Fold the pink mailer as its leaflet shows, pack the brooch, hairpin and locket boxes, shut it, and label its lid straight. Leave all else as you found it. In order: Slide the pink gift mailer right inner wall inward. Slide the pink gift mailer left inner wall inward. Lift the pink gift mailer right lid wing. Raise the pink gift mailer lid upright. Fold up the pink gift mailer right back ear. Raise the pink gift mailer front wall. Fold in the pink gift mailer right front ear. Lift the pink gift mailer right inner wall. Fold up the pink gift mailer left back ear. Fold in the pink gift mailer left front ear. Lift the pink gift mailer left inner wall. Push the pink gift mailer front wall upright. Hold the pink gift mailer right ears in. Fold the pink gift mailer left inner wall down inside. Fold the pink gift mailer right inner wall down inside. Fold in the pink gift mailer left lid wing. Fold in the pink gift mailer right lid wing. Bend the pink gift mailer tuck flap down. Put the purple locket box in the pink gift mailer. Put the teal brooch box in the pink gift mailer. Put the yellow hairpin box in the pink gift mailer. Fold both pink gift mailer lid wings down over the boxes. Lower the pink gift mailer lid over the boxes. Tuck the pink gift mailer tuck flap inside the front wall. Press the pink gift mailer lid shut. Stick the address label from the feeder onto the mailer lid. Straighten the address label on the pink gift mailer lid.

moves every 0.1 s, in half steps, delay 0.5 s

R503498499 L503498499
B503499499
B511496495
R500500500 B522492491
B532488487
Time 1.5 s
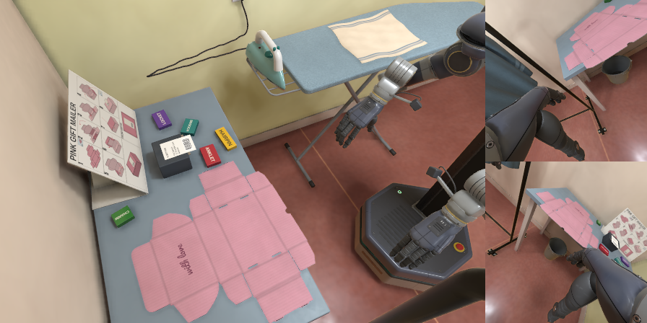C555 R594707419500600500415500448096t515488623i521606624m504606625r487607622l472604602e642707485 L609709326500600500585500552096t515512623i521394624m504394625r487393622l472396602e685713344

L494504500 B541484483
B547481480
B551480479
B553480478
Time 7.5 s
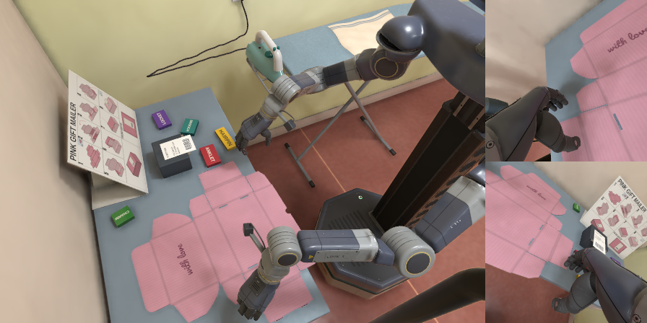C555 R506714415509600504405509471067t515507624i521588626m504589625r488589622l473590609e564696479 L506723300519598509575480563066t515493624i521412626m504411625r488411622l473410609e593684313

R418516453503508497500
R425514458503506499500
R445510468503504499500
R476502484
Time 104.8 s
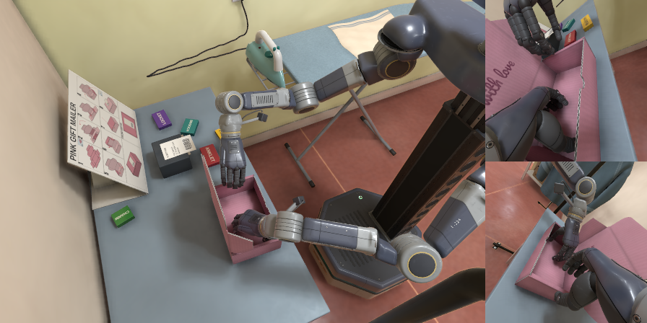C555 R491712385488598484518486403044t515517625i521576625m504576626r488577622l472578610e551693452 L504734349497600497577501436069t515496624i521412625m504411625r488410622l473411609e598688310

R501500504 L504524499
Li500493500
Lm501500500
Li500492499
hold
R497496510499508497500t500495500i500505500m500505500r500505500l500506500
R491488529498522493500
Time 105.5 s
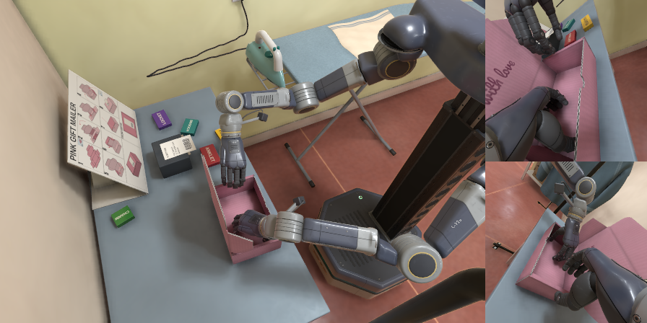C555 R492712386488598484518487403044t515517625i521576625m504576626r488577622l472578610e551693453 L504734349497600497577501436069t515495624i521412626m503410625r488410622l473411609e598688310

R489482543495532488500e508504528
R488480544496534486500e510504528 Li500491499
R488480544496534486500 Lm499500500
R489480543496534486500
R487478542496534486500 Lt500501500
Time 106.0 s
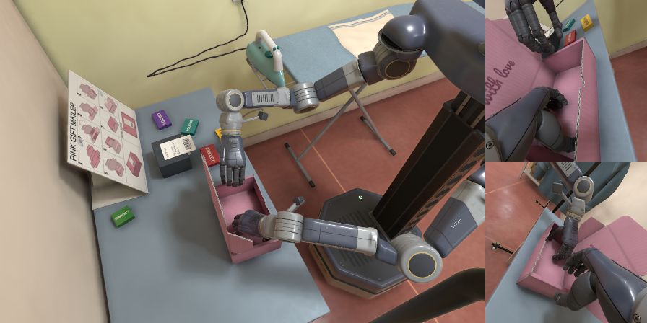C555 R491711388488598484513486402049t515515625i521579626m504579626r488579622l472582610e552693453 L504734349497600497577500436069t515495624i521412625m504410625r488410622l473411609e598688310

R487478542496534486500
R487484536498534487500 Li501491500
R481488526498534487500 Lm500501501
R477494514500532485500 Li501490500
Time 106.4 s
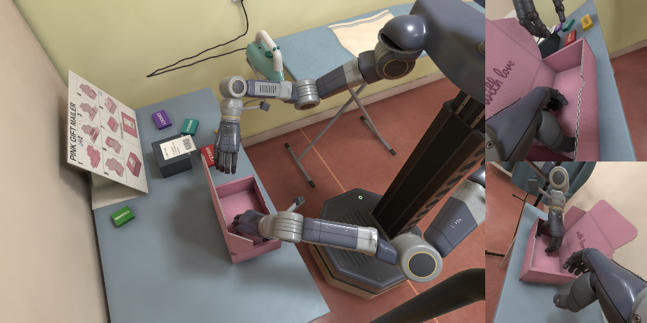C555 R489706397494598483486483403054t515513625i522581625m504581626r488581622l472584610e554695459 L504734349497600497577500436069t515495624i521412625m504410625r488410622l473411609e598688310

R475498507501532484500
R472500502502532482500
R471500499502532482500 Lm500501500
R470500497501532484500
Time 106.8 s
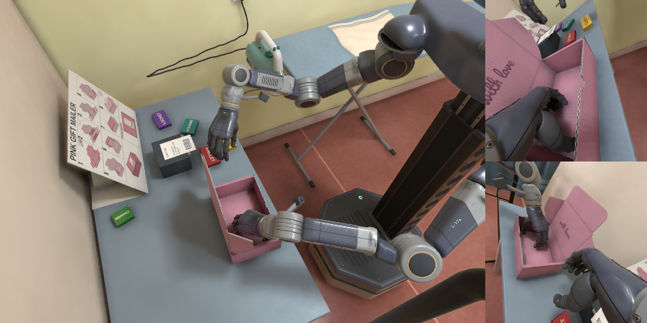C555 R486702406500598482459483410054t515513625i522581625m504581626r488581622l472584610e555695462 L504734349497600497577500436070t515496624i521412625m504410625r488410622l473411609e598688310

R470500497501532484500 Lt499501500i500490498
R458504487501532484500
R436510469503534484500 Li500490498
R449514448498528487500 Li500504500
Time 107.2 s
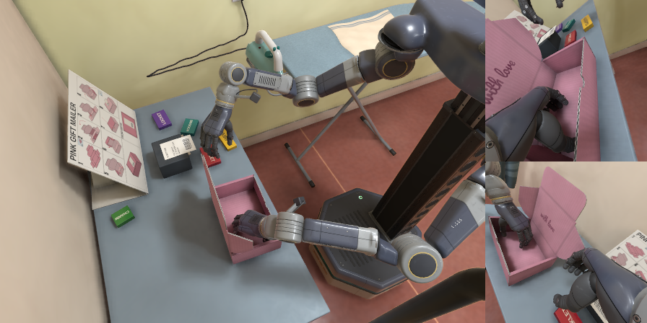C555 R481701407508598481436491424054t515513625i522581625m504581626r488581622l472584610e553693461 L504734348497600498577501436070t515496624i521411626m504410626r488410622l473411609e598688310

R492514431487518489500 Lt500494500i500506501m501499501l499497500
R532514445480510498500e523540495 Lt501487501i499510502m500500501
R557512484479506506500 Lt501481500i499512502m500502501
R567512506477508512500 Lt501483500m500502501
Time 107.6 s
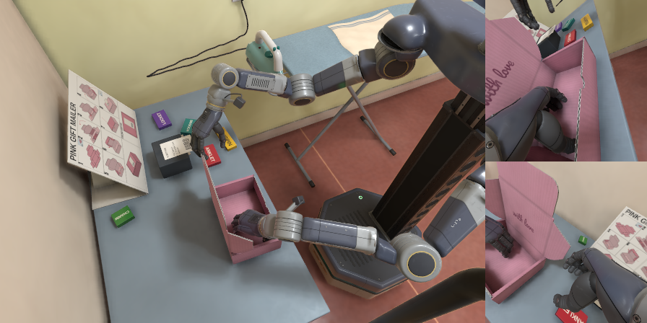C555 R470703404517596479416503445054t515513625i522581625m504581626r488581622l472584610e547686455 L504735349497600496577500436076t515499624i521402624m504413624r488410622l473411609e597688310

R567510500477514514500
R562510482480520510500i500497500 Lt501493500m500501501
R556506463481522509500 Lt501498500m500499500
R546506454481524509500i501494500 Lt500501500i500507500
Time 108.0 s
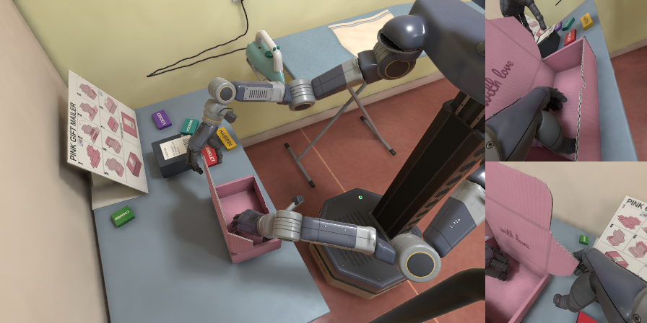C555 R472705393518593467412501453054t515513625i521581625m504581626r488581622l472584610e548688452 L504735349497600496577500436074t515497624i521403625m504412624r488410622l473409608e597688310

R535506448481526507500i501494500 Lt500503500m500498500
R524506445481524509500i501493500 Lt500504500i500506500
R513508439480522510500i502495500 Lm500497501
R507506464489514509500 Lt500505501i501505501
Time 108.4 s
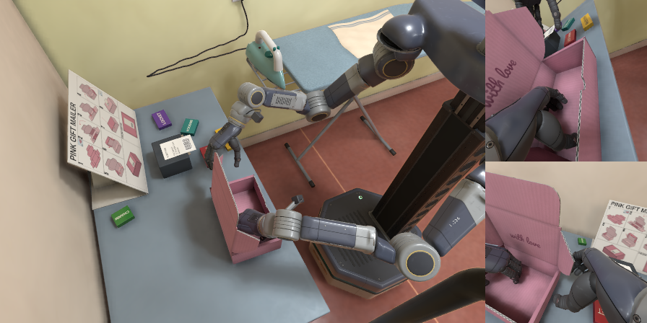C555 R485707392504587450407486467056t515512625i520585625m504581626r488581622l472584610e565706455 L504734349498600496577500436063t515488624i521407625m504414625r488410622l473409608e597688310

R504500514505496506500
R503494549516486501500i501501500
R506490561521482500500i500502500 Lt500507500
R513484559521482500500i500502500
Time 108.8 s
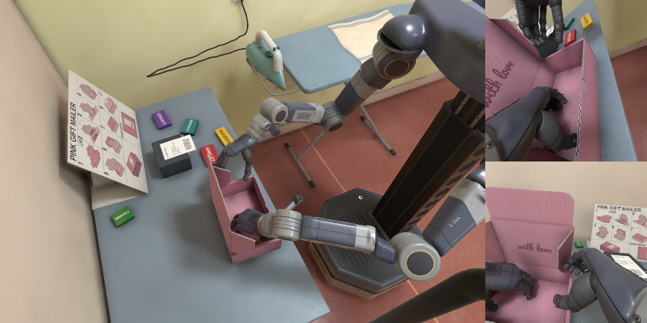C555 R491708381487578438404476489053t515512625i520580625m504581626r488581622l472584610e579716450 L504735349498600496577499436063t515489624i520407625m504414625r488410622l473409608e597687310

R519480554520482498500i500502500
R515482540515486498500i499502500
R507492519
hold
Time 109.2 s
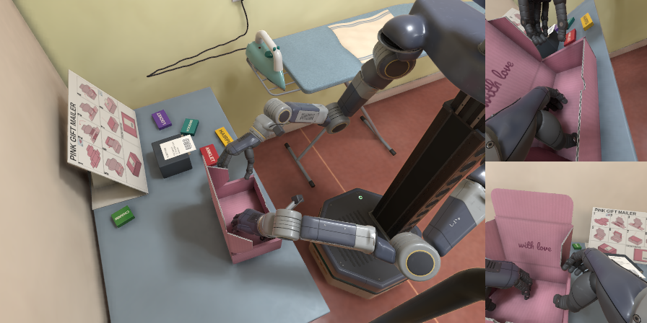C555 R492707386487580442405473486053t515512625i522578625m504581626r488581622l472584610e582717450 L504734349498600496577499436062t515488625i521407625m504414625r488410622l473409608e597687311

hold
hold
hold
R501498496
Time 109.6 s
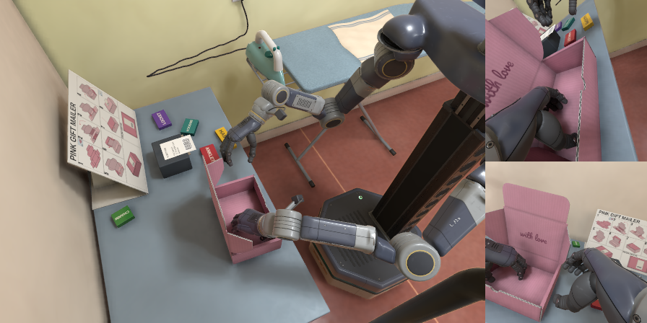C555 R495704397493587451407476472054t515512625i521581625m504581626r488581622l472584610e579715454 L504734349498600496577499436063t515488625i521408625m504414625r488410622l473409608e597687310

hold
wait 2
R505456491506502506500t500508500i500492500m500491500r500492500l500493500e475486507
R510412482510506514500t500503500i500498500m500499500r500494500e450474505
R510398480511508518500t501515498i500492499m500496499r500494500l500493500e442466498
